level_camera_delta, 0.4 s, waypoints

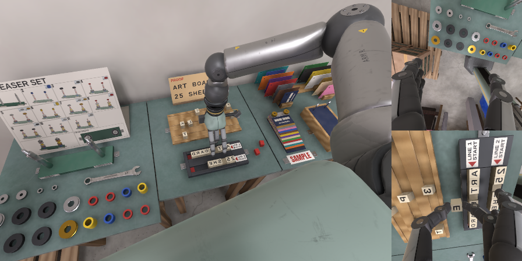R 70 619 389, 3 100 -7, 23 -8 -97, 17, tips 0 -19 145, 23 79 145, 0 16 146, -23 79 145. L -523 333 25, 0 100 0, 92 0 39, 126, tips 0 76 145, 23 -74 147, 0 -74 147, -23 -74 147. Base. Head -23 56. Camera 1510, 0 83 56, 100 0 0

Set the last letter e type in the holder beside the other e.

R475502411499500500485t500509497i500500500m500486495r500500500 L500500500500500500500 B500500500 E501500
